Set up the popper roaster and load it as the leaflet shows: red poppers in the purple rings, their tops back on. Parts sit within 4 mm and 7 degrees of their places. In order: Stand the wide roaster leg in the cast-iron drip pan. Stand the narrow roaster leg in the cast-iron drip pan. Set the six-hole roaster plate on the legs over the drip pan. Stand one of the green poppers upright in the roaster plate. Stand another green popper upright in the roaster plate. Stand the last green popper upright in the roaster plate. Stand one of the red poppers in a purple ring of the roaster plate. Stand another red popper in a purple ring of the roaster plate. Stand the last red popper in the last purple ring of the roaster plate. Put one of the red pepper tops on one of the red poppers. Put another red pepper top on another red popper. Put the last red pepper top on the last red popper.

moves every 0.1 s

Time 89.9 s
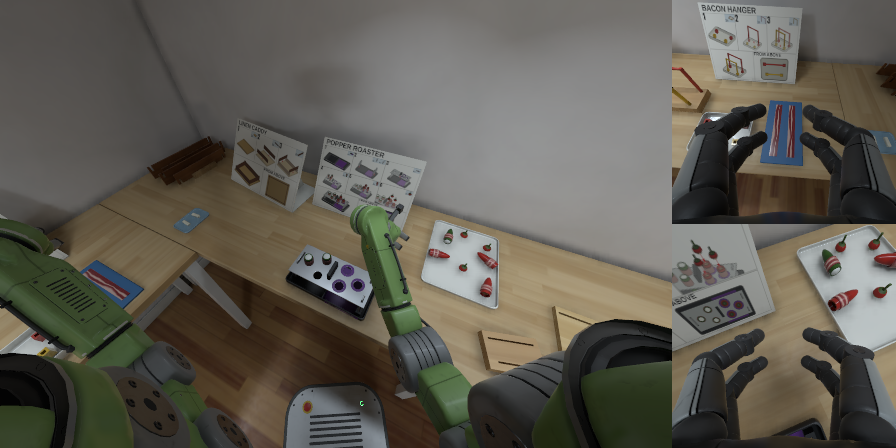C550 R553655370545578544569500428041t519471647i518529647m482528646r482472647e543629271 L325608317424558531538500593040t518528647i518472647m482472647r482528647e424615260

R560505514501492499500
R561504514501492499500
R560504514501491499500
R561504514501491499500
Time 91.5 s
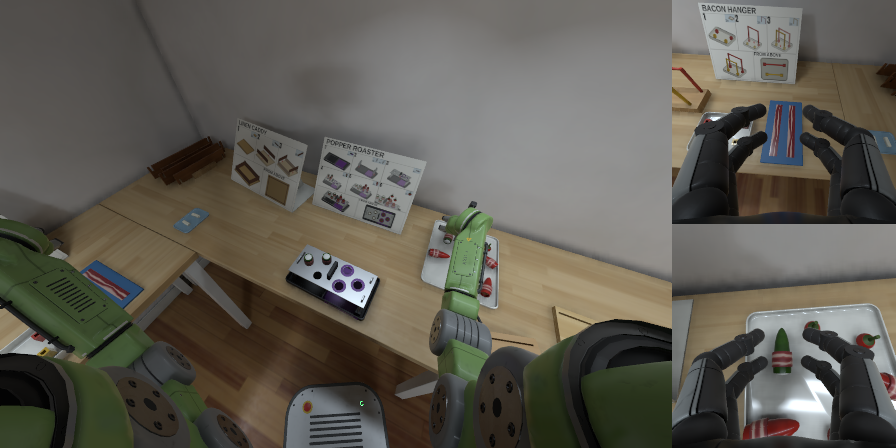C550 R614667386531577556588500452041t519471647i518529647m482528646r482472647e564629280 L325607317424557531538500593040t518528647i518472647m482472647r482528647e424615260

hold
hold
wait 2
R499510500500499499500
R498521501
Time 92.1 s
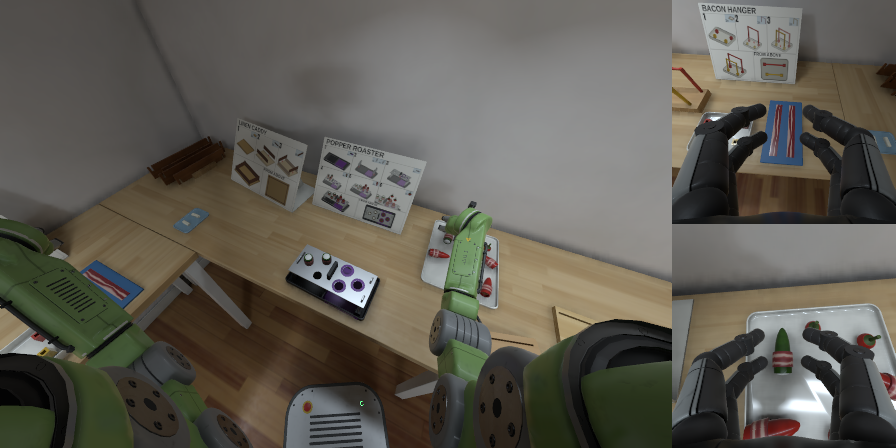C550 R614668386531577556588500452041t519471647i518529647m482528646r482472647e564630280 L325607317424557531538500593040t518528647i518472647m482472647r482528647e423615260

R498526500
R500521500
R500512499
R500504499
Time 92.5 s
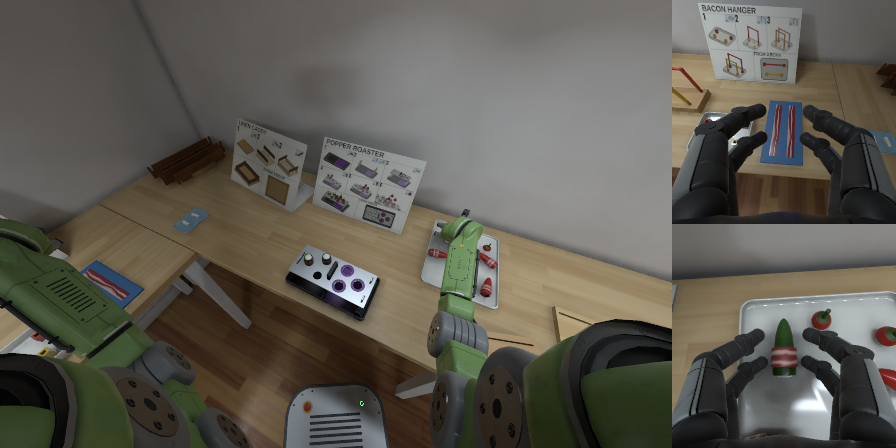C550 R613677386531577556588499452041t519471647i518529647m482528646r482472647e564632280 L325607317424557531538500593040t518528647i518472647m482472647r482528647e423615260

hold
hold
Rt500503500i500497500m500498500r500503500
Rt500505500i500495500m500496500r500505500
Rt500505500i500495500m500496500r500505500
